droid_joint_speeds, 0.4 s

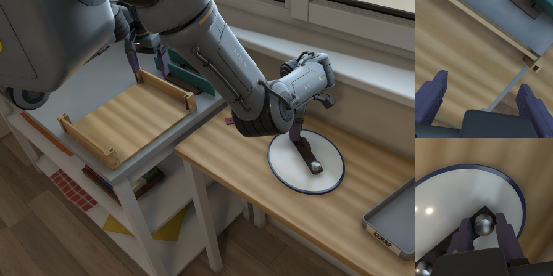R joints 10 21 -1 66 -58 -65 -43, 431 -366 835, 0 0 -100, 100 9 0, 32. L joints 8 -3 -20 93 0 -102 21, 454 93 982, 0 0 -100, 0 -100 0, 94. Torso joints 634. Base. Camera -420 -546 1643, 64 36 -68, 37 -92 -14

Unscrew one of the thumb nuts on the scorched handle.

[-0.07, -0.16, 0.24, 0.06, 0.19, -0.18, 0.43, 0.66, 0.00, 0.00, 0.00, 0.01, 0.00, 0.00, 0.00, 0.00, -0.001, 0.000, 0.000, 0.000]
